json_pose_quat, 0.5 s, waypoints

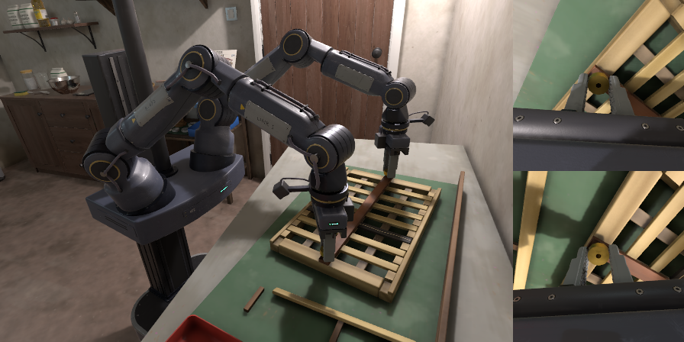R 606 -99 63, 0 0 -100, -56 83 0, 27. L 621 290 63, 0 0 -100, 54 -84 0, 27. Base. Camera 804 -558 506, -55 70 -46, 81 58 -9
{"right": {"position": [0.606, -0.099, 0.063], "rotation": [0.002, -0.294, 0.956, 0.001], "gripper": 0.027}, "left": {"position": [0.621, 0.290, 0.063], "rotation": [0.000, 0.959, 0.283, 0.000], "gripper": 0.027}, "base": [0.000, 0.000, 0.000]}

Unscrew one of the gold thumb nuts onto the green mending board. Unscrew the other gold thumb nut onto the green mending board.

{"right": {"position": [0.606, -0.099, 0.064], "rotation": [0.003, -0.783, 0.621, -0.003], "gripper": 0.013}, "left": {"position": [0.621, 0.290, 0.064], "rotation": [0.001, 0.630, 0.777, -0.001], "gripper": 0.013}}
